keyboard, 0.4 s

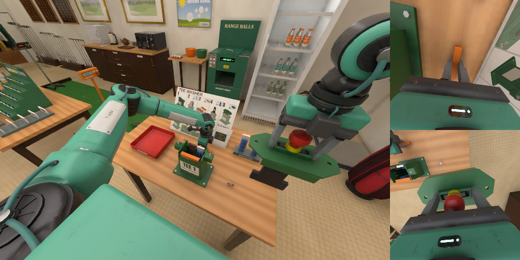R 238 244 205, 0 100 0, 90 0 -43, 80. L 57 621 515, -1 100 0, 44 1 90, 15. Base. Head 26 42. Camera 638, 0 67 74, 100 0 0

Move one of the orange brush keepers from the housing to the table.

R> x10 L> z17
